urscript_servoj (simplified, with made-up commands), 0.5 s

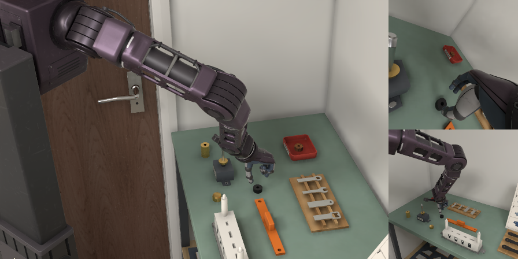R joints 45 63 -104 86 -5 -31 112, 407 -371 910, 0 -1 -100, 97 -25 0, 37, tips 12 14 105, 20 65 105, 6 64 105, -8 34 55, -18 33 50. Torso joints 917. Base. Camera -754 -1163 2041, 62 54 -57, 64 -77 -4
servoj([0.7793, 1.1038, -1.8068, 1.4938, -0.0851, -0.5454, 1.9562])
rq_move(137)
set_thumb([0.012, 0.014, 0.105])
set_index([0.020, 0.065, 0.105])
set_middle([0.006, 0.064, 0.105])
set_ring([-0.008, 0.034, 0.055])
set_little([-0.018, 0.033, 0.050])
set_torso([0.917])
set_base([0.000, 0.000, 0.0000])

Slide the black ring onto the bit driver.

servoj([0.6797, 1.0219, -1.7485, 1.3450, -0.1821, -0.4915, 2.0379])
rq_move(185)
set_thumb([0.013, 0.023, 0.105])
set_index([0.020, 0.055, 0.106])
set_middle([0.006, 0.056, 0.105])
set_base([0.000, 0.000, -0.0002])
